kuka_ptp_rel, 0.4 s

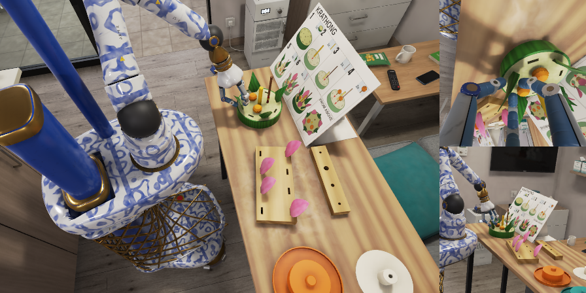R joints -87 39 -75 135 31 28 9, 408 45 78, 24 -33 -91, 91 -24 33, 25, tips 0 -22 146, 17 10 146, -17 10 147. Torso joints 571. Base. Camera 55 -512 795, 23 49 -84, 88 -48 -4

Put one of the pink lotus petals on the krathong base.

PTP_REL {A1 -3.47, A2 -0.60, A3 -3.55, A4 0.45, A5 -1.42, A6 1.78, A7 0.91}
GRIP(26.5)
